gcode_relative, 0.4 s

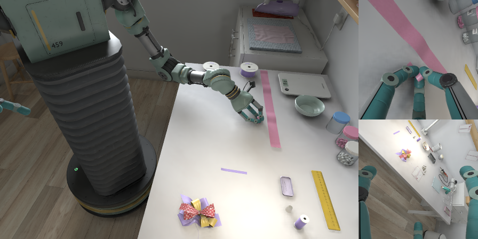R 423 -242 1115, 65 56 -52, 76 -55 35, 142, tips 0 -82 147, 71 41 147, -71 41 147. L 537 539 765, 65 42 -64, 53 35 77, 1, tips 0 10 149, 8 -2 148, -7 -2 148. Camera 903 -124 1469, -57 40 -72, 58 82 -1

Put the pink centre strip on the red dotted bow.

T1 G91 G1 X0.4 Y0.4 Z0.0
T2 G91 G1 X0.7 Y-3.0 Z32.6 A0.0 B0.0 C0.0 S0.4
T2 M100 (thumb) 0.0 -7.7 -5.1
T2 M100 (index) -9.5 6.2 -7.0
T2 M100 (middle) 10.3 6.1 -7.2
